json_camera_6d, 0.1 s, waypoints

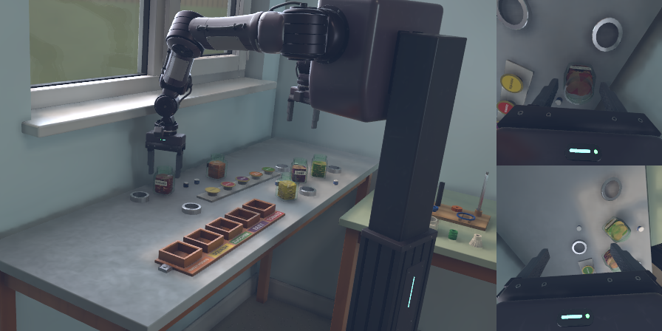R 196 -161 2036, -10 95 29, 68 28 -68, 110. L -254 19 1682, -8 95 29, -98 -14 17, 74. Base. Camera 1421, 9 -95 -29
{"right": {"position": [0.196, -0.161, 2.036], "rotation": [0.728, -0.131, 0.672, 0.678, 0.277, -0.681], "gripper": 0.110}, "left": {"position": [-0.254, 0.019, 1.682], "rotation": [-0.202, 0.271, -0.941, -0.976, -0.137, 0.169], "gripper": 0.074}, "base": [0.000, 0.000, 0.000]}

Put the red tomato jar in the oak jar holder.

{"right": {"position": [0.196, -0.161, 2.035], "rotation": [0.732, -0.121, 0.671, 0.674, 0.274, -0.686], "gripper": 0.110}, "left": {"position": [-0.255, 0.040, 1.688], "rotation": [-0.201, 0.275, -0.940, -0.975, -0.145, 0.166], "gripper": 0.074}, "base": [0.000, 0.000, 0.000]}
